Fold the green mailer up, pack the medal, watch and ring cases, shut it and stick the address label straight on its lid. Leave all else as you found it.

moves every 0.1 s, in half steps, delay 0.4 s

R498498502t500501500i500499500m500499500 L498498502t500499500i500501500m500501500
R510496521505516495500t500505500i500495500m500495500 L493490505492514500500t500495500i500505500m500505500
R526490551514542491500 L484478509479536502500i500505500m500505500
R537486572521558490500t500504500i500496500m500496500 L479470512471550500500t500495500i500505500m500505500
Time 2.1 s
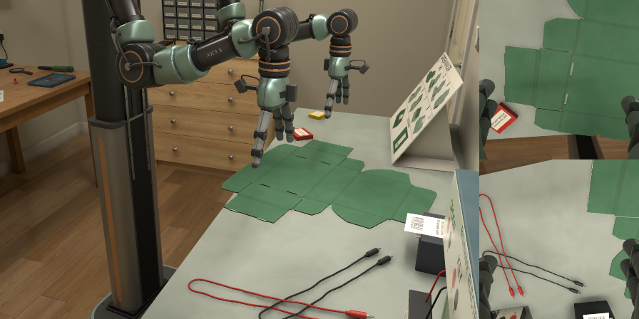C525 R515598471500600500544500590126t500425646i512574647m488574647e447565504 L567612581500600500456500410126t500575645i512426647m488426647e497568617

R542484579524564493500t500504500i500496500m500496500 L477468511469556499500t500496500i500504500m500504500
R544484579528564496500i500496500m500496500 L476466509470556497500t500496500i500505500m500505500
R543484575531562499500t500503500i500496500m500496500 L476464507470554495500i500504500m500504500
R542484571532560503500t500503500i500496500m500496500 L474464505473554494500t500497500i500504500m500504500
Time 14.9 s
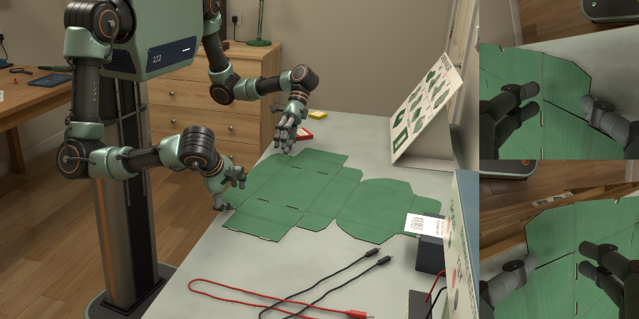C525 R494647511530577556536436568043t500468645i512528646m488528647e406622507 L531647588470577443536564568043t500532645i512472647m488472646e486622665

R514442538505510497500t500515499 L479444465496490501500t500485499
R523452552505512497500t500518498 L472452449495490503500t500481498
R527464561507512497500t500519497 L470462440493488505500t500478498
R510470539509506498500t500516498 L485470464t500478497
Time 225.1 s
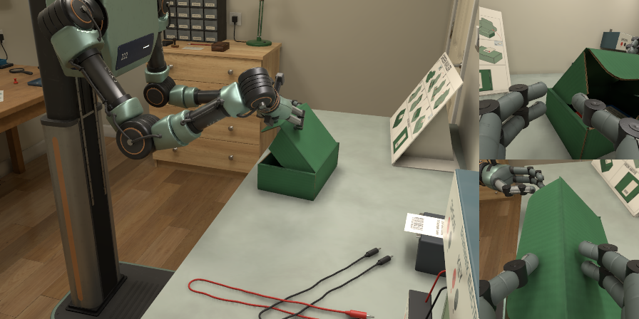C525 R527611544537558573591493460043t500469645i512528646m488531647e437613519 L539622604563497423423492437026t500522646i512480647m488479647e426626673

R491524504484500462500t500507499i500493499m500494499
R491524504484500462500t500511498i500492498m500491498
R491526502484500462500
R493524503484500462500t500509498i500494499m500489498
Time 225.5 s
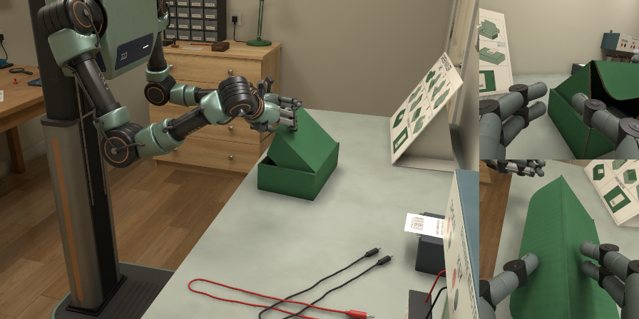C525 R524616545552554566585464462042t500470645i512528646m488530647e425620523 L539622604563497423423492437026t500522646i512480647m488479647e426626673

R493526503485500464500t500505499i500496500m500492499
R489532504488500471500t500501500i500499500m500498500
R485534505492502482500t500499500i500501500m500502500
R487524505503502507500t500497500i500503500m500504500
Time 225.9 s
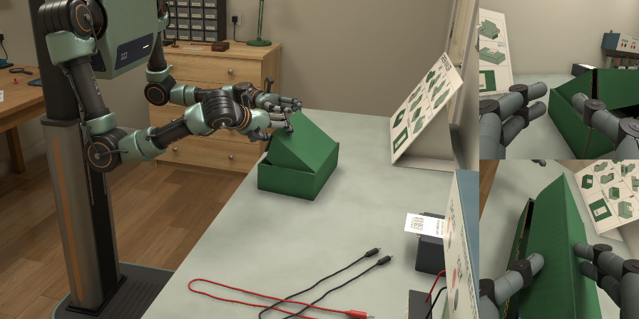C525 R523620546564546561574441468032t500476644i512522645m488528646e416624526 L539622604563497423423492437026t500522646i512480647m488479647e426626673

R489508504513500532500t500499500i500500499m500501500
R489498502520500547500t500499500i500501500m500501500
R489498504521500552500t500495500i500504500m500502500
R489500504521500554500t500491501i500510501m500506500
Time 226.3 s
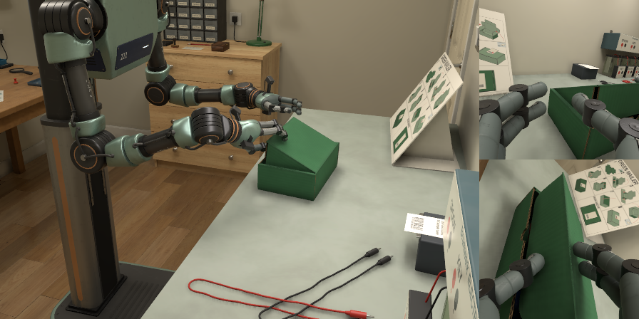C525 R520626547571540558564429471034t500475644i512523645m488529646e406627530 L539622604563497423423492437026t500522646i512480647m488479647e426626673

R491504504523500554500t500494501i500507501m500502500
R493514503522500550500t500495501i500506501m500502500
R496524499520498547500
R498526500512498529500i500503500m500499500
